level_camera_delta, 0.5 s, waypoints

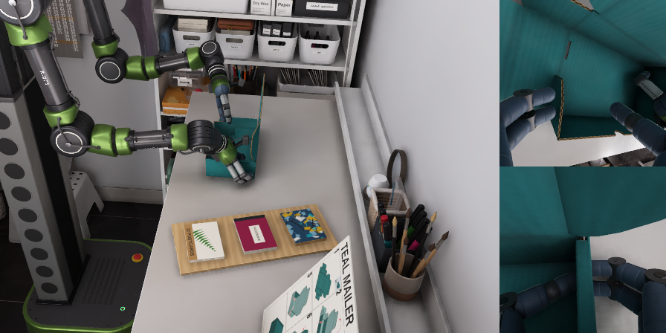R 41 917 1193, 63 77 -8, -3 -7 -100, 4, tips 0 -11 126, 12 11 129, -12 10 128. L -35 847 1406, 24 88 -41, 12 -45 -88, 60, tips 0 39 138, 12 -38 138, -12 -38 139. Base. Camera 923, 3 59 81, 100 -5 0

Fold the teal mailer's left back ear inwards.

R499512498500499496496t500508496i500494498m500496498 L539491596508468516501t500500500i500500500m500500500 B500500500
